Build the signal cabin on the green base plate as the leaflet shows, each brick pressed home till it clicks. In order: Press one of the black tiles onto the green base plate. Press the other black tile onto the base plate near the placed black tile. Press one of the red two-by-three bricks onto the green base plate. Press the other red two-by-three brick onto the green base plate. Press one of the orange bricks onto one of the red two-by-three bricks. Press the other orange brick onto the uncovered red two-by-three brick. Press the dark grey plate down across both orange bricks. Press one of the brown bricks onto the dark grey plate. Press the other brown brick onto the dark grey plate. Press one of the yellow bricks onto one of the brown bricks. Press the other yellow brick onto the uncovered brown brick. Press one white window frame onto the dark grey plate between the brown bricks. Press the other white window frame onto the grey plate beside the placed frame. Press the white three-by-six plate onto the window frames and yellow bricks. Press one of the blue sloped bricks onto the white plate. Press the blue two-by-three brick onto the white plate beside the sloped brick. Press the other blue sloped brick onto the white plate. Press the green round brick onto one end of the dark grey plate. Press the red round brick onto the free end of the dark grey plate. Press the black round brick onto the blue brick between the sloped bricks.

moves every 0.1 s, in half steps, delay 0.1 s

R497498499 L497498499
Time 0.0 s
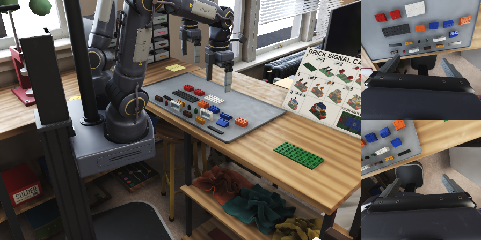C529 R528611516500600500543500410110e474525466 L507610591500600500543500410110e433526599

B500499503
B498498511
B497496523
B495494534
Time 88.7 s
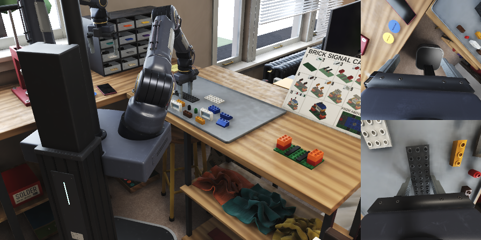C529 R501673630500600500424500435047e482564572 L408610616500600500596500471110e365525556

R501496497500500500490
R503488496500500500490
R506474490
R520460473
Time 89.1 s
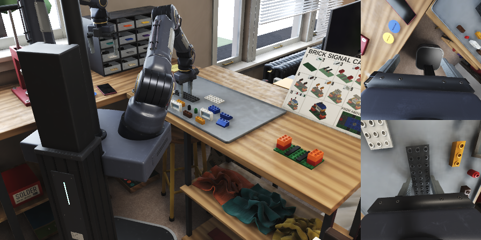C529 R501671629500600500424500435046e482563572 L408610616500600500596500471110e365525556

R535452452
R551452431
R559460420
R565470413
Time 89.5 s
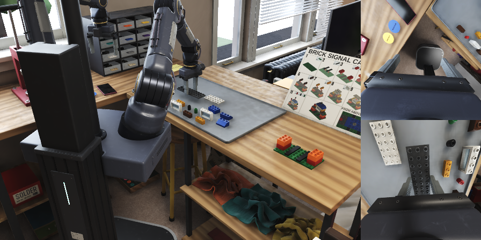C529 R511661617500600500424500435046e487550562 L408610616500600500596500471110e365525556

R566476411
R568480410
R568482410500502500500
R566486411
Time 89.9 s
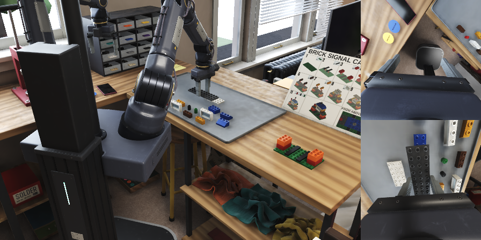C529 R523658601500600500424500435046e493544554 L408610616500600500596500471110e365525556

R568486410
R567488413
R566490411
R566494411
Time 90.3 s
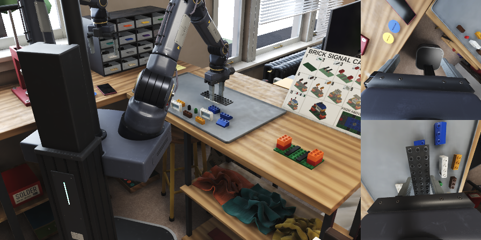C529 R537655582500600500423500436046e502538544 L408610616500600500596500471110e365525556

R568494410499502498500
R566494411
R566494411
R568496410
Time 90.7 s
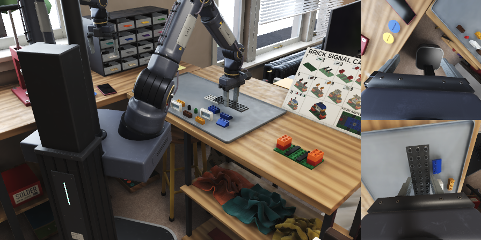C529 R552654561500600500423500436046e511536531 L409610616500600500596500471110e365525556

R566498411500502500500
R566498411
R566498411
R566500411
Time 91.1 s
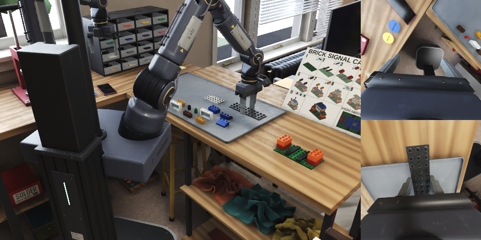C529 R566654543500600500422500437046e518537524 L409610616500600500596500471110e365525556

R567500413
R566502411
R565504409
R566504411500502500500
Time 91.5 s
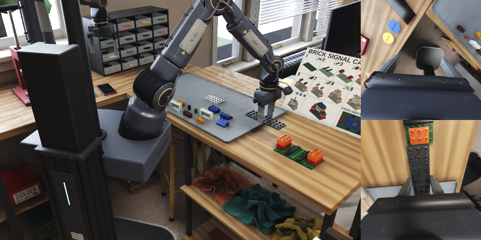C529 R579655527500600500422500437046e523539519 L409610616500600500596500471110e365525556

R566506411
R568508410
R564510412499500498500
R555510425
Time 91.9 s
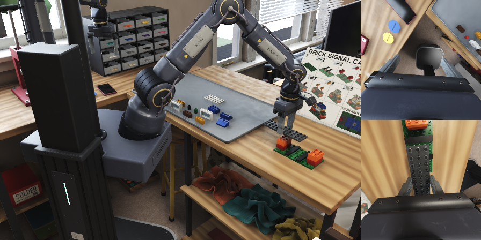C529 R594657506500600500422500438046e535548513 L409610616500600500596500471110e365525556

R544512439
R530512457
R517512474
R506506488
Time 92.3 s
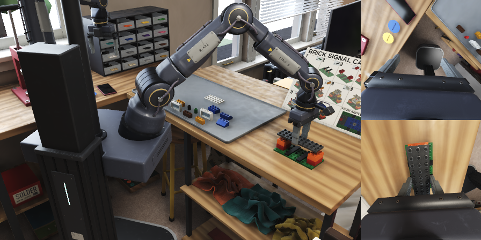C529 R602660496500600500422500438046e540553510 L409610616500600500596500471110e365525556

hold
hold
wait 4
R496498500
hold
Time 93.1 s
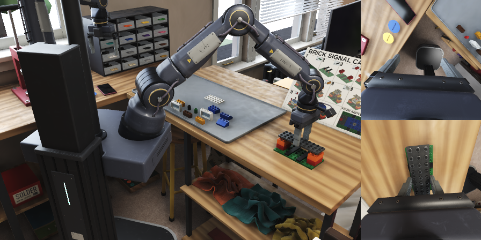C529 R602660496500600500422500438046e541554509 L409610616500600500596500471110e365525556

hold
R499496498
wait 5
R497502499
R497506499
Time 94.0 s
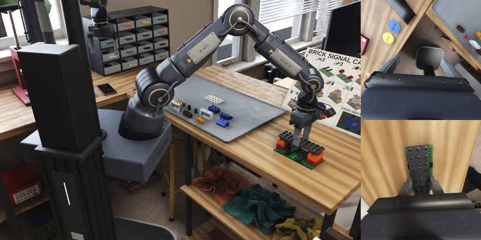C529 R602660496500600500422500438046e541554510 L409610616500600500596500471110e365525556

R497506499
R497504499
R497502499
R497502499
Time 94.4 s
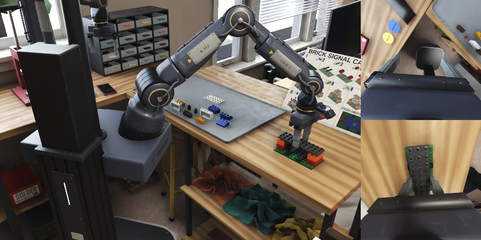C529 R602661496500600500422500438046e541554510 L409610616500600500596500471110e365525556

R497502499
R497502499
R497502499
hold
R497504499
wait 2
R497516499
R497528499
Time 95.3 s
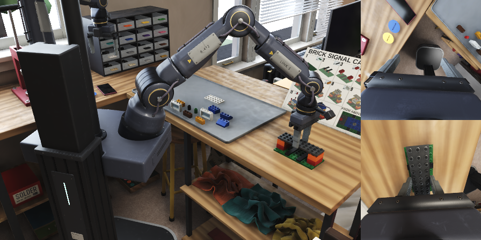C529 R602662496500600500422500438046e541555510 L409610616500600500596500471110e365525556

R497540499
R497550499
R497546499
R497542499
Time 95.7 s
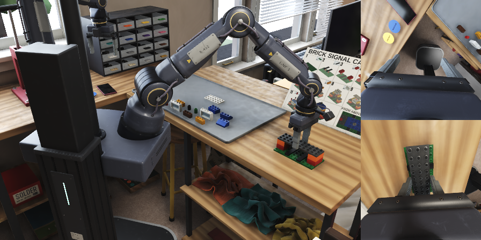C529 R602663496501600500422501438047e542556510 L408610616500600500596500471110e365525556

R497522499
R497506499
R496502500
R497500499
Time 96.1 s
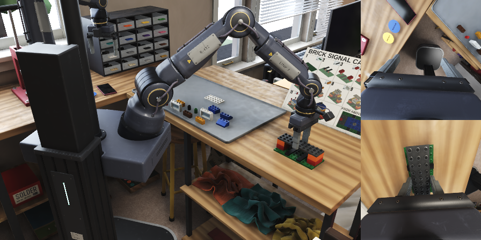C529 R602663496501600500422501438046e542555510 L408610616500600500596500470110e365525556

hold
hold
R497500499501500502514
hold
hold
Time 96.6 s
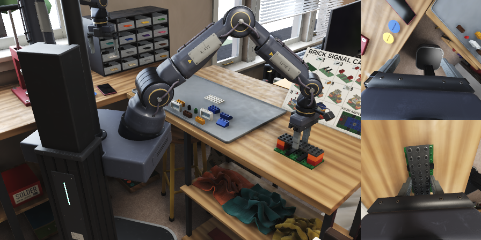C529 R602663496501600500422500438046e542555510 L409610616500600500596500471110e365525556

hold
R497498499
hold
hold
R492488502
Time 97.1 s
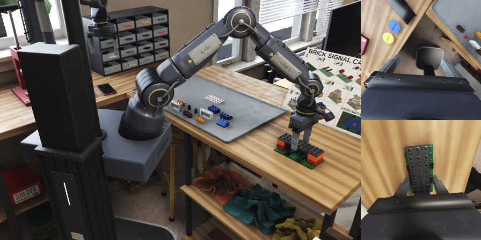C529 R602663496500600500422500438060e542555510 L409610616500600500596500471110e365525556

R485478510
R466470525500496500500
R445470542500488500500
R429476552500478500500
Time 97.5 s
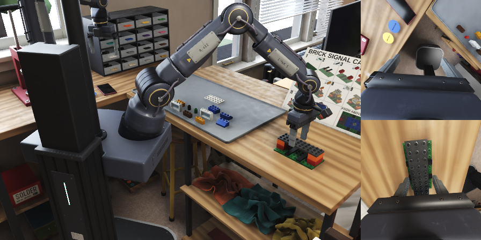C529 R597659500500600500423500436060e536549511 L409610616500600500596500471110e365525556

R422482560500468500500
R422488560500462500500
R422490560500460500500
R425494556500462500500
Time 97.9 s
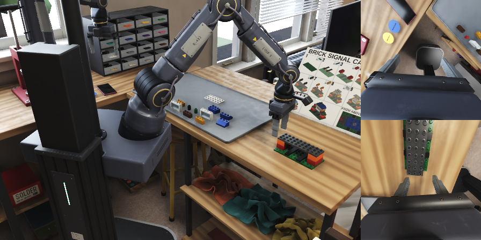C529 R584656511500600500437500423060e529541512 L409610616500600500596500471110e365525556

R426496558501462502500
R426498558501462502500
R427498555500462500500
R427500555500462500500
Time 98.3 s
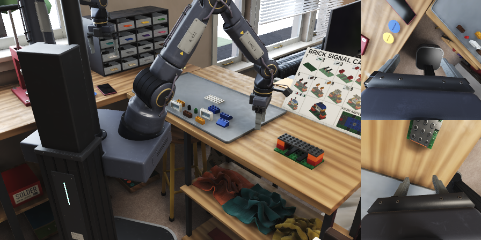C529 R568656523500600500461500408060e521535512 L409610616500600500596500471110e365525556

R425500556500462500500
R427502557500462500500
R426502558500462500500
R427504555501464502500
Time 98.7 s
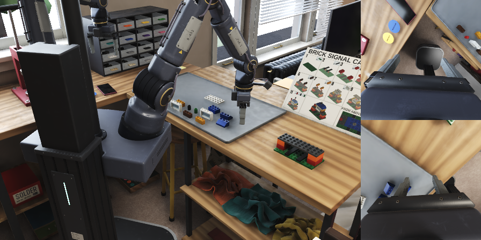C529 R553656535501600500488500401060e515532513 L409610616500600500596500471110e365525556

R426504558501462502500
R427506557500462500500
R427506557500462500500
R425506556500462500500
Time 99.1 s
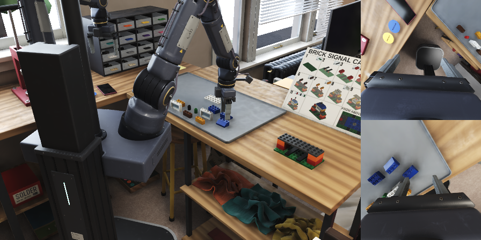C529 R537657549501600500518500402060e511531519 L409610616500600500596500471110e365525556

R425508556500462500500
R427508557501462502500e490508536
R426510558501460502500e490510538
R424512559500464500500
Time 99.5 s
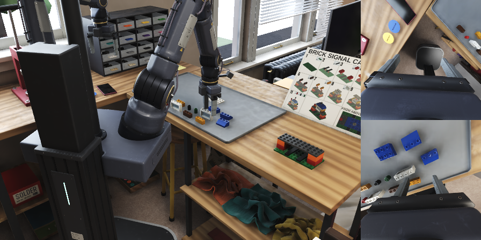C529 R521659561500600500545500410060e508532526 L408610616500600500596500471110e365525556

R422514560502468499500
R429516556502478499500
R438518547501488502500
R459518531
